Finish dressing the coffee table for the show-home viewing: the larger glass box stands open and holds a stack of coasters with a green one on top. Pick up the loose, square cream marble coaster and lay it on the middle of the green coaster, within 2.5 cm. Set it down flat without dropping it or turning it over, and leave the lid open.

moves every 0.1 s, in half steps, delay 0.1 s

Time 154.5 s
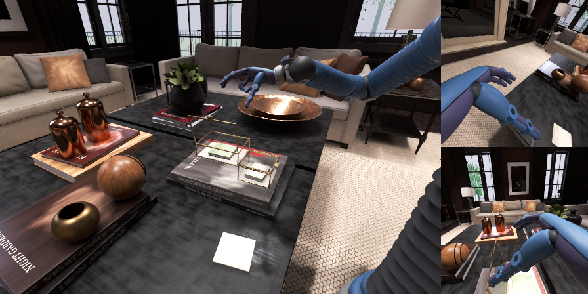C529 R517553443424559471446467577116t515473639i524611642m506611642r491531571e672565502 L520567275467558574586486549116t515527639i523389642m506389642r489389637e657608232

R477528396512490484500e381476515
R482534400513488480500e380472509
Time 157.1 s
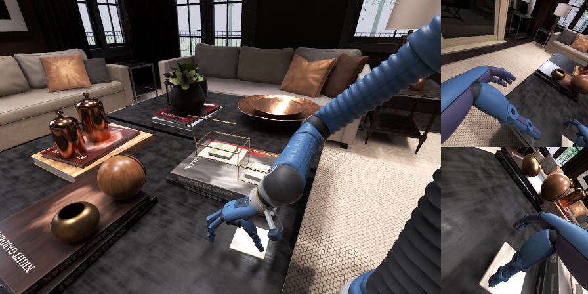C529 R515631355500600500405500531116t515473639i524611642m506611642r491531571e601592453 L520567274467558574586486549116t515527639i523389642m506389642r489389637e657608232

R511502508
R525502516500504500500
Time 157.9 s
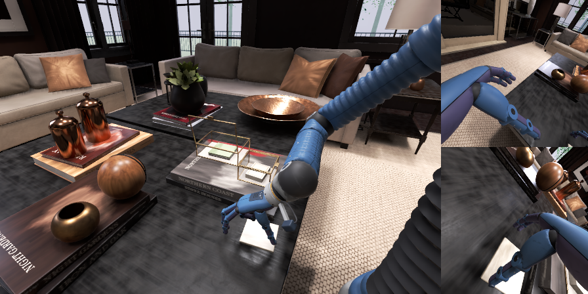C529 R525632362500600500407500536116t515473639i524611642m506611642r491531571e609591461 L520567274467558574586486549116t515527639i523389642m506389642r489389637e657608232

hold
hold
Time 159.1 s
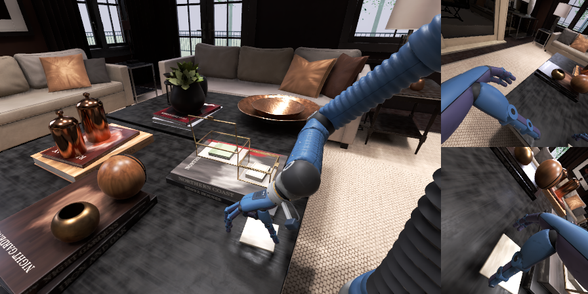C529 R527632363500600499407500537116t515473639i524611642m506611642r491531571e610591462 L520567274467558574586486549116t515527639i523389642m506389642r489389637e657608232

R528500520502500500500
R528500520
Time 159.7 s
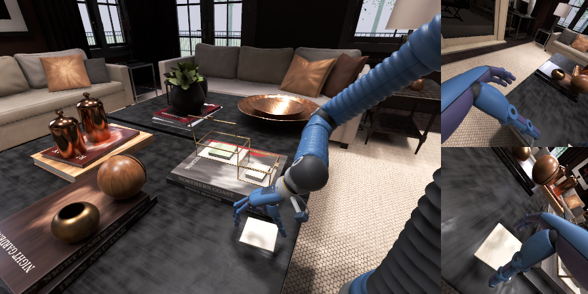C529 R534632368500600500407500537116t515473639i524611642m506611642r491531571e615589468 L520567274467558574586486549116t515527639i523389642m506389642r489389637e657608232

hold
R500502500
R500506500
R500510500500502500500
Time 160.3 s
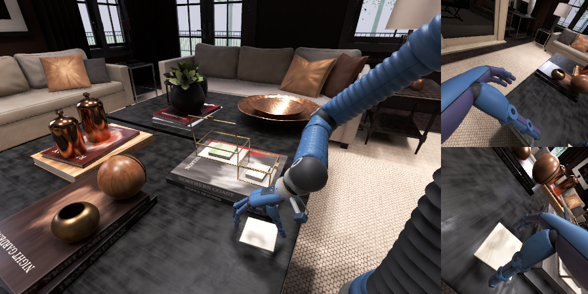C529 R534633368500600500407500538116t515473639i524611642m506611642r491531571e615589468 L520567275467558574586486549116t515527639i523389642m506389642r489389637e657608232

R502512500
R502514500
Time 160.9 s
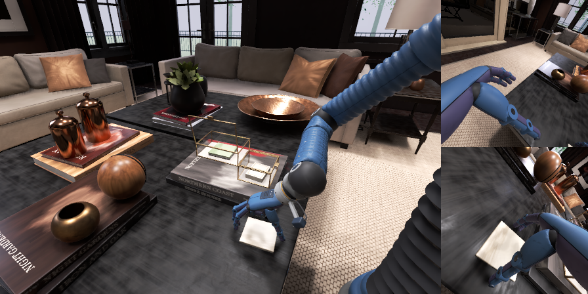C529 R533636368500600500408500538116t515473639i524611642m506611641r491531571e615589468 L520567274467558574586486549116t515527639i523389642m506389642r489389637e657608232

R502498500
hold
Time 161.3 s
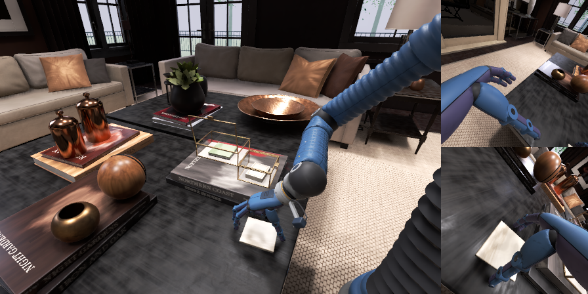C529 R533636368500600500408500538116t515473639i524611642m506611642r491531571e616590467 L520567274467558574586486549116t515527639i523389642m506389642r489389637e657608232

hold
Rt500503501i500497500m500496500
Rt500506502i500493500m500493500
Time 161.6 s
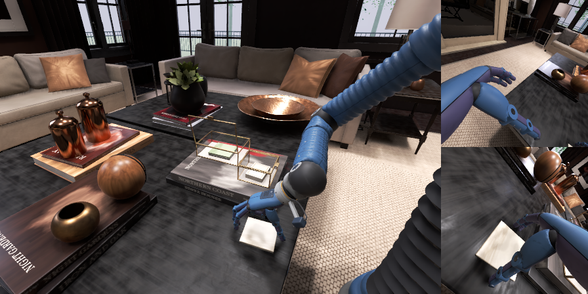C529 R533636368500600500408500538116t515473639i524610642m506611642r491531571e616590468 L520567275467558574586486549116t515527639i523389642m506389642r489389637e657608232

Rt500508502i500491500m500490500
Rt500507502i500495500m500494501
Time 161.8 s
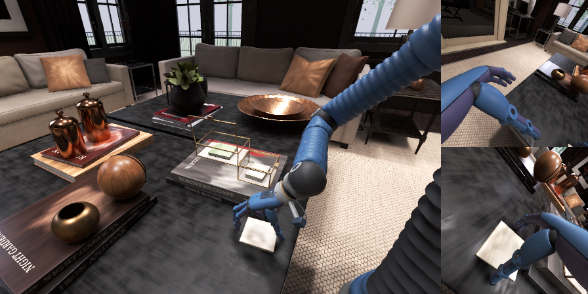C529 R533636368500600500408500538114t515477640i524605642m506606642r491531571e616590468 L520567275467558574586486549116t515527639i523389642m506389642r489389637e657608232

Rt500506501i500495500m500494500
Rt500502500
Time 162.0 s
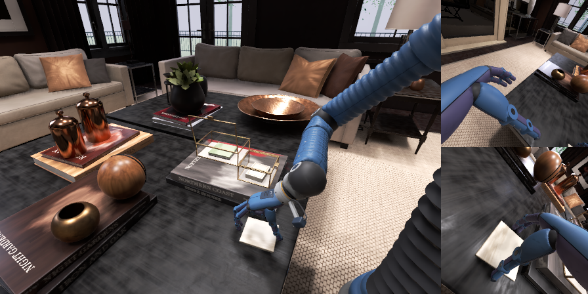C529 R533636368500600500408500538106t515481641i524602642m506603642r491531571e616590468 L520567275467558574586486549116t515527639i523389642m506389642r489389637e657608232

R502504500t500504501m500496500
R502510500t500505500
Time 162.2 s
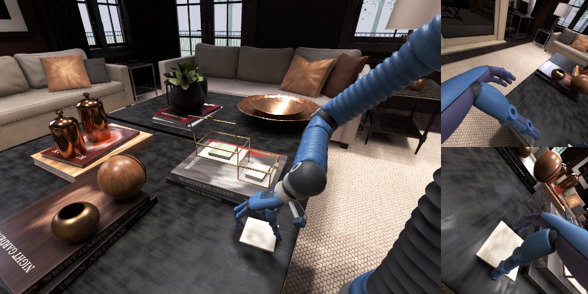C529 R533636368500600500408500538102t515483642i524599642m506600642r491531571e616590468 L520567274467558574586486549116t515527639i523389642m506389642r489389637e657608232

R502512500t500505502i500497500m500496501
Rt500498499i500495500m500494500
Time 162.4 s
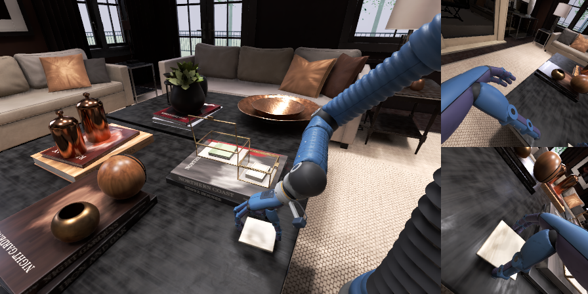C529 R533636368499600500408499538099t515485642i524599642m506599641r491531571e616590468 L520567274467558574586486549116t515527639i523389642m506389642r489389637e657608232

Ri500495500
Rt500497499i500499500m500499500
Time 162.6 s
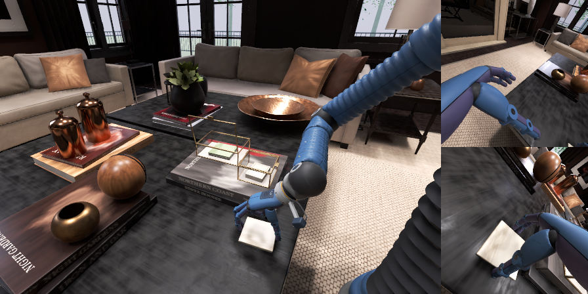C529 R533636368499600500408499538099t515484642i524598642m506598641r491531571e616590467 L520567274467558574586486549116t515527639i523389642m506389642r489389637e657608232

Rt500505502i500496501m500497501r500500498
Rt500512504i499493501m500494501r500500496
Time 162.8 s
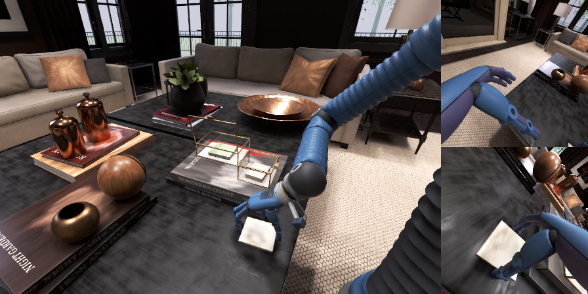C529 R533636368499600500408499538100t515482641i524597642m506597641r491531570e616590467 L520567274467558574586486549116t515527639i523389642m506389642r489389637e657608232

Rt500516504i499491501m500492501
Rm500492500r500500496
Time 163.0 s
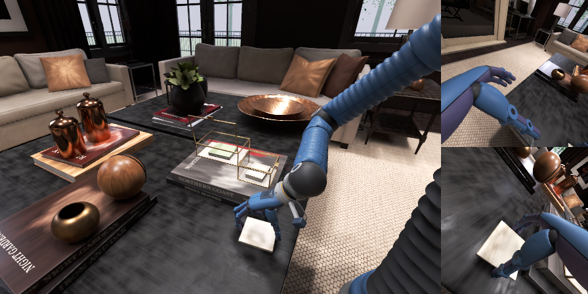C529 R533636368499600500408499538097t515484643i524597642m506597642r491531568e616590467 L520567274467558574586486549116t515527639i523389642m506389642r489389637e657608232

Rt501518501i499487500m500487499r500501496
hold
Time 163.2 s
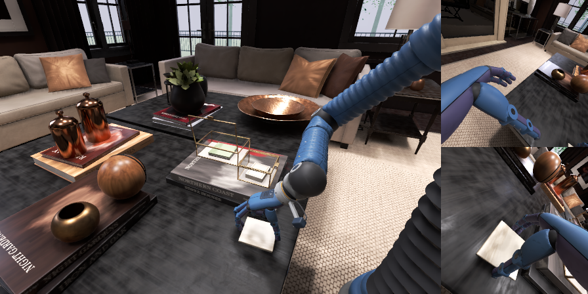C529 R533636368499600500408499538096t515485643i524596642m506596642r491532565e616590467 L520567274467558574586486549116t515527639i523389642m506389642r489389637e657608232

Rr500501497
Rm500489500r500501497
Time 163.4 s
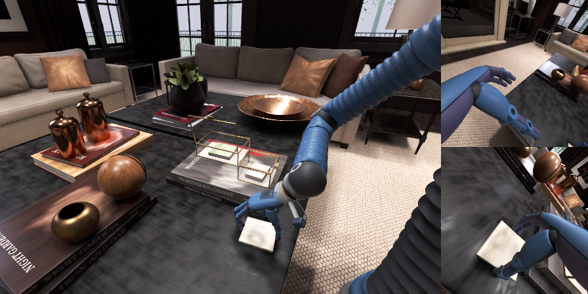C529 R533636368499600500408499538095t515485641i524595642m506595641r491532563e616590467 L520567274467558574586486549116t515527639i523389642m506389642r489389637e657608232

hold
Rt501518502i500488500r500501497
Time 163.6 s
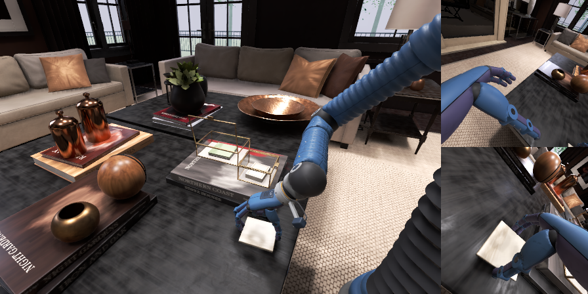C529 R533636368499600500408499538095t515485641i524595642m506595641r491533561e616590468 L520567274467558574586486549116t515527639i523389642m506389642r489389637e657608232

hold
R504502499r500502498
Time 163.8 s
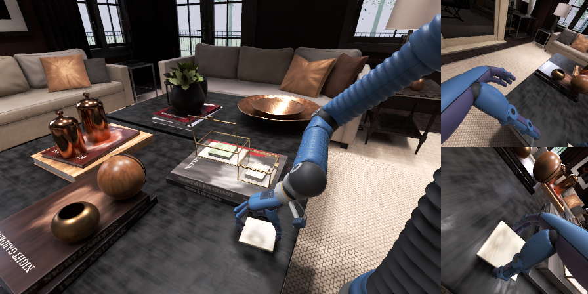C529 R533636368499600500408499538095t515485641i524595642m506595641r491534559e616590468 L520567274467558574586486549116t515527639i523389642m506389642r489389637e657608232

R502484500
R500458502500500500500
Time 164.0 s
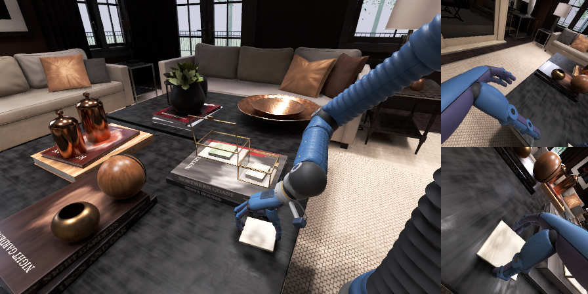C529 R533636368500600500408500538094t515486641i524595642m506595642r491535558e616590468 L520567274467558574586486549116t515527639i523389642m506389642r489389637e657608232

R498436502e479484507
R499418504e473480508
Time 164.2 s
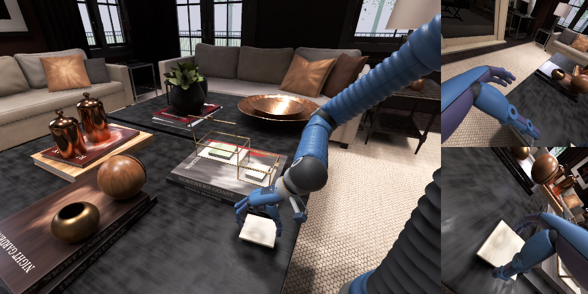C529 R533630368499600500408499538094t515486641i524595642m506595642r491535558e615589468 L520567275467558574586486549116t515527639i523389642m506389642r489389637e657608232

R499402506e467478507
R499392506e464478502
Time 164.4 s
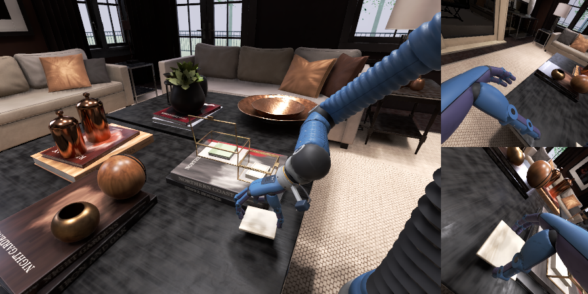C529 R533621369499600500408499538094t515486641i524595642m506595642r491535558e613587469 L520567274467558574586486549116t515527639i523389642m506389642r489389637e657608232

R499388506500502500500e459480499
R499388506e456480493
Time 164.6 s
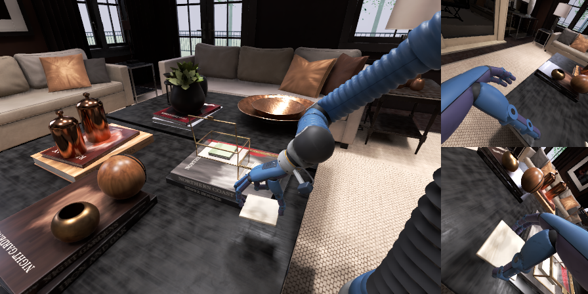C529 R533609370499600500408499538094t515486641i524595642m506595642r491535558e609585470 L520567274467558574586486549116t515527639i523389642m506389642r489389637e657608232

R499390506500502498500e452480490
R498390511e450476490
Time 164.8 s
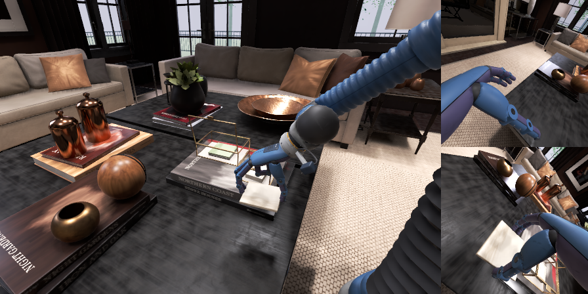C529 R532597370499600500408499539094t515485641i524595642m506595642r491535558e605583469 L520567275467558574586486549116t515527639i523389642m506389642r489389637e657608232

R497392517e449466496
R496398527500502500500e438426528
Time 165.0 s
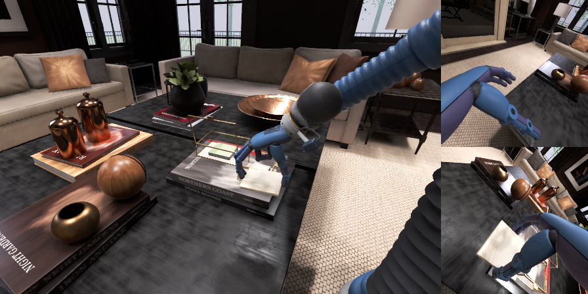C529 R532586372500600500408500539095t515485641i524595642m506595642r491535558e601580469 L520567274467558574586486549116t515527639i523389642m506389642r489389637e657608232

R493402542e437392559
R488412561502502500500e454374578
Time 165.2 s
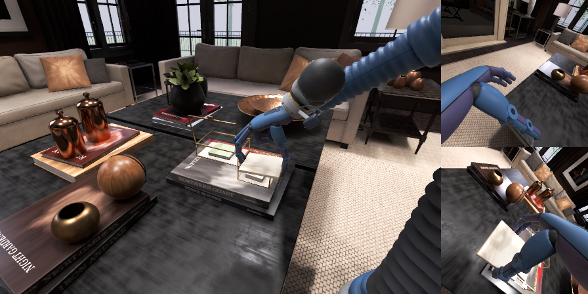C529 R531575375499600499408499540095t515485641i524595642m506595642r491535558e595574471 L520567275467558574586486549116t515527639i523389642m506389642r489389637e657608232

R482426578t501519503i499489500m500489499e481358596
R478442591500504498500e511354606
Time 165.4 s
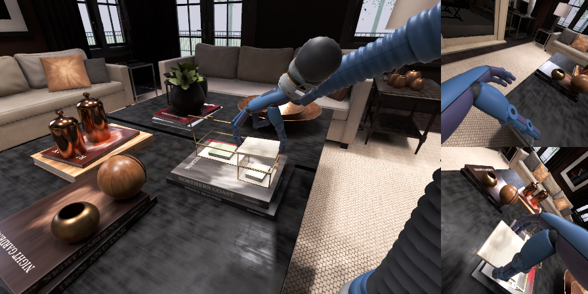C529 R530566382499600500409499541095t515485641i524595642m506595642r491535558e590561480 L520567275467558574586486549116t515527639i523389642m506389642r489389637e657608232

R478460599e540376599
R479474605e561394591
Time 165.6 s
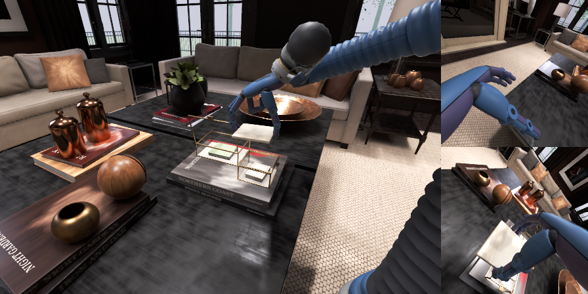C529 R527561392500600500409500542095t515485641i524594642m506595642r491535558e591545491 L520567275467558574586486549116t515527639i523389642m506389642r489389637e657608232

R477486607500502500500e568394584
R475488607
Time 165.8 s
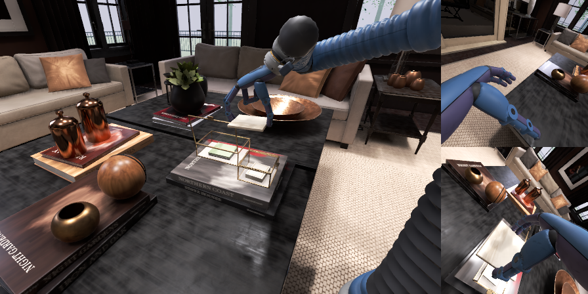C529 R525559404500600500409500542095t515485641i524594642m506594642r491535558e598534501 L520567275467558574586486549116t515527639i523389642m506389642r489389637e657608232

R477488607500502500500
R477490607500502500500
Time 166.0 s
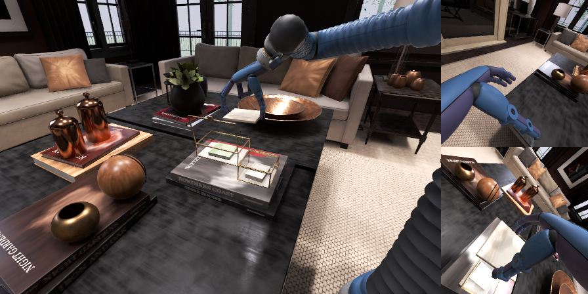C529 R522558415500600500410500543095t515485641i524594642m506594642r491535558e605521509 L520567275467558574586486549116t515527639i523389642m506389642r489389637e657608232

R477490607
R477490607500502500500
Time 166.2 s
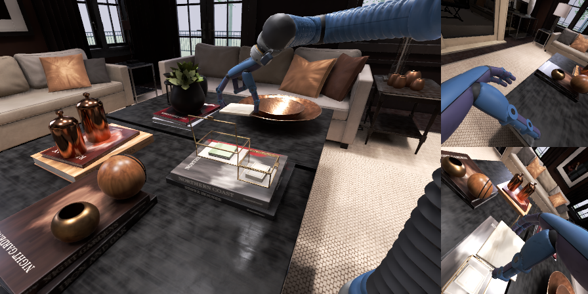C529 R519557427501600500410501543095t515485641i524594642m506594642r491535558e613505516 L520567275467558574586486549116t515527639i523389642m506389642r489389637e657608232

R477494607
R477506605498502502500
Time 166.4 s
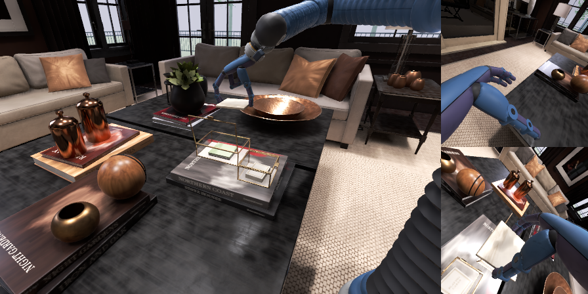C529 R517556438501600500410501544095t515485641i524594642m506594642r491535558e619486519 L520567274467558574586486549116t515527639i523389642m506389642r489389637e657608232

R478522603498504502500
R481544592t502521503m499490498
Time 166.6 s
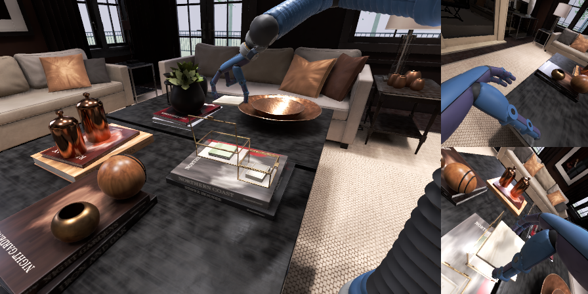C529 R514557450500600499410501544095t515485641i524594642m506594642r491535558e623471518 L520567274467558574586486549116t515527639i523389642m506389642r489389637e657608232

R484570578
R489588557
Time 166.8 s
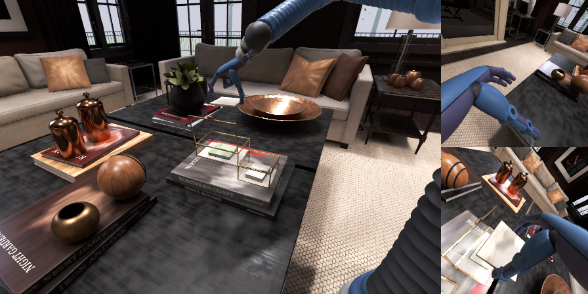C529 R512563459501600499411501545095t515485641i524594642m506594642r491535558e625465518 L520567274467558574586486549116t515527639i523389642m506389642r489389637e657608232

R493600534
R499602516
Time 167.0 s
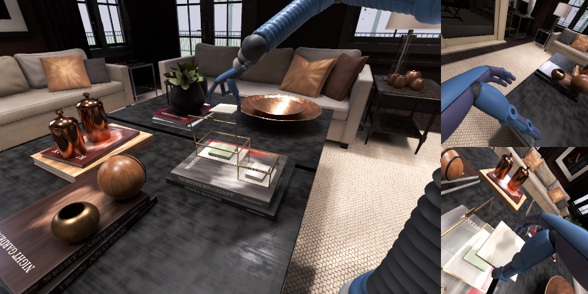C529 R510573465501600499411501545095t516485641i524594642m506594642r491535558e625467518 L520567275467558574586486549116t515527639i523389642m506389642r489389637e657608232

R501596506
R504584499
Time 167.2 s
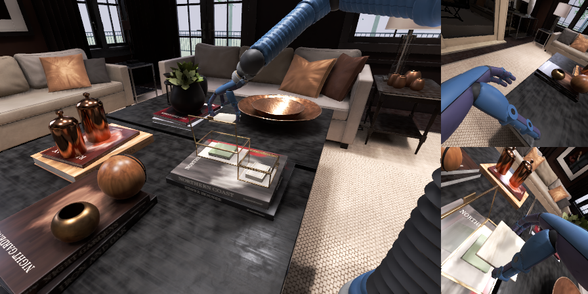C529 R510584466501600499411501545095t516485641i524594642m506594642r491535558e623474519 L520567275467558574586486549116t515527639i523389642m506389642r489389637e657608232

R504572497
R502556498
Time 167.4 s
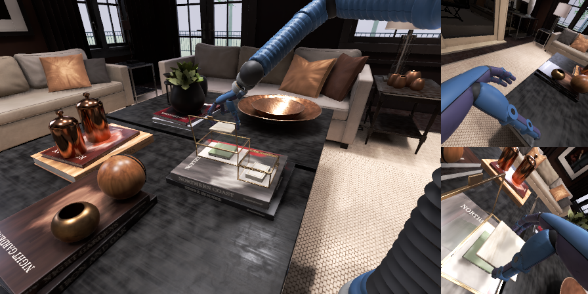C529 R510593466500600499411501545095t516485641i524594642m506594642r491535558e621480519 L520567275467558574586486549116t515527639i523389642m506389642r489389637e657608232

R502540498
R502524500
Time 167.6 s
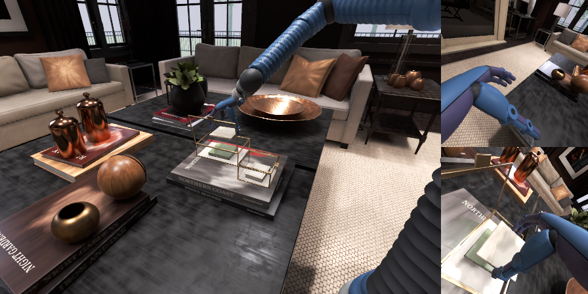C529 R510599466500600499411501545095t516485641i524594642m506594642r491535558e620485519 L520567274467558574586486549116t515527639i523389642m506389642r489389637e657608232

R502510500
hold
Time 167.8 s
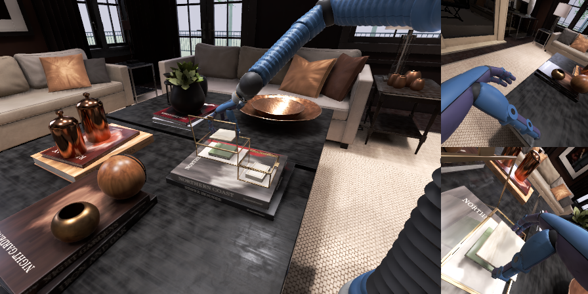C529 R510601466500600499411501545095t516485641i524594642m506594642r491535558e620488519 L520567274467558574586486549116t515527639i523389642m506389642r489389637e657608232

Rt500521503m500490499
hold
R501504496
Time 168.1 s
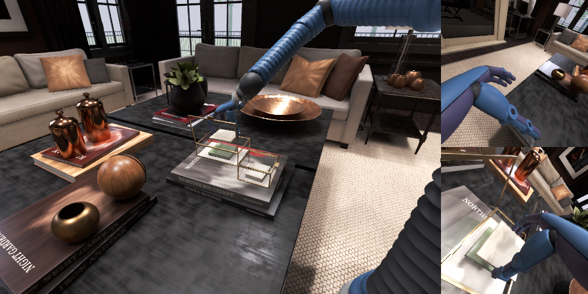C529 R510601466500600499411501545095t516485641i524594642m506594642r491535558e620488519 L520567274467558574586486549116t515527639i523389642m506389642r489389637e657608232

R499514492502498500500
R496526488
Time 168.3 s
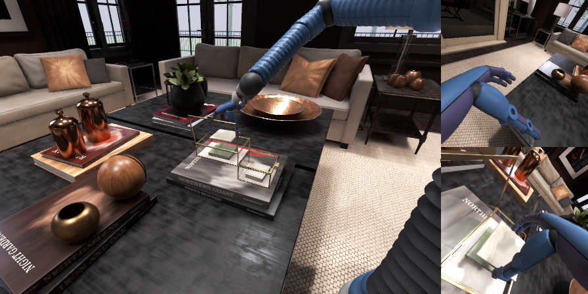C529 R510601466500600499411501545095t515485641i524594642m506594642r491535558e619489519 L520567274467558574586486549116t515527639i523389642m506389642r489389637e657608232

R494538489
R497544492
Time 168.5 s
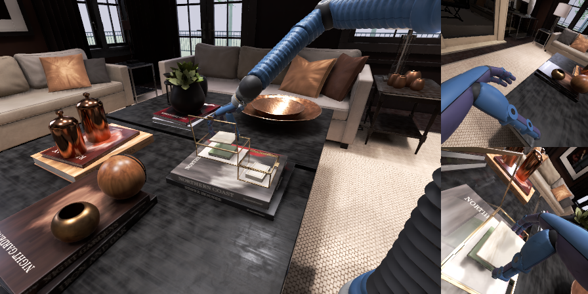C529 R510604465501600500410501544095t515485641i524594642m506594642r491535558e619493519 L520567274467558574586486549116t515527639i523389642m506389642r489389637e657608232

R499540496
R502532498
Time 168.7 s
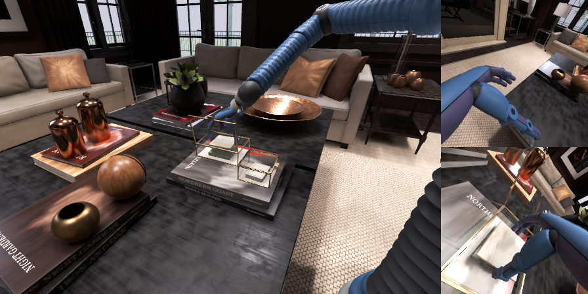C529 R509609464501600500410501544095t515485641i524594642m506594642r491535558e618498518 L520567275467558574586486549116t515527639i523389642m506389642r489389637e657608232

R502524500
R502520500
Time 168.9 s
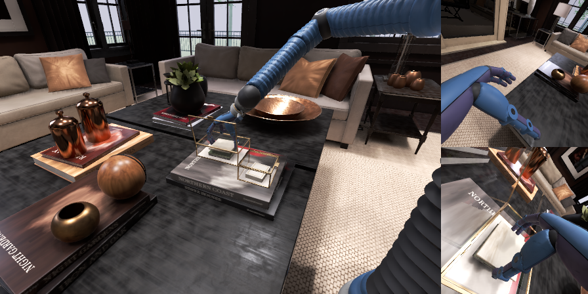C529 R509613464501600500410501544095t515485641i524594642m506594642r491535558e618501518 L520567275467558574586486549116t515527639i523389642m506389642r489389637e657608232

R502514500
R502508500
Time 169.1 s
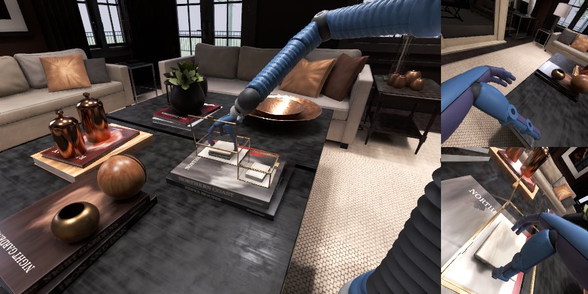C529 R509615464501600500410500544095t515485641i524594642m506594642r491535558e617503518 L520567274467558574586486549116t515527639i523389642m506389642r489389637e657608232

hold
hold
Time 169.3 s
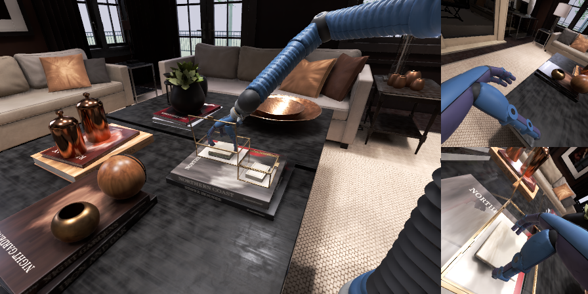C529 R509616464500600500410500544095t515485641i524594642m506594642r491535558e617503518 L520567274467558574586486549116t515527639i523389642m506389642r489389637e657608232

R502504498t500512502i500494500m500494499
Rt500501500i500499500m500499500
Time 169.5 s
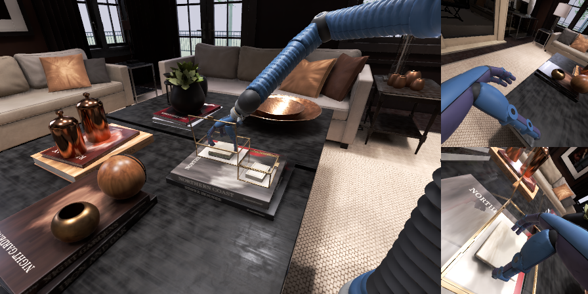C529 R509616464500600500410500544095t515485641i524594642m506594642r491535558e617503518 L520567274467558574586486549116t515527639i523389642m506389642r489389637e657608232

R502502500t500499500i500501500m500501500
hold
